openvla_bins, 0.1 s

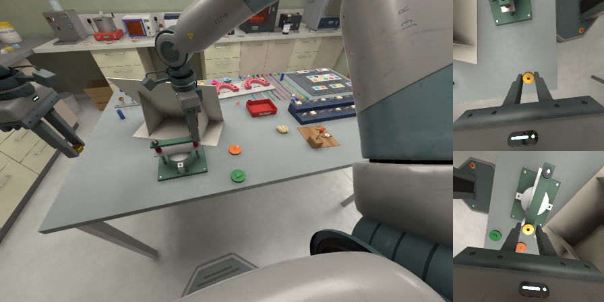R -116 -64 536, 0 67 74, -39 -68 62, 41. L -438 -8 436, -1 67 74, 22 72 -66, 31. Camera 502, 0 -67 -74

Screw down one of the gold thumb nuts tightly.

128 129 128 128 99 96 81 128 128 128 128 128 128 45
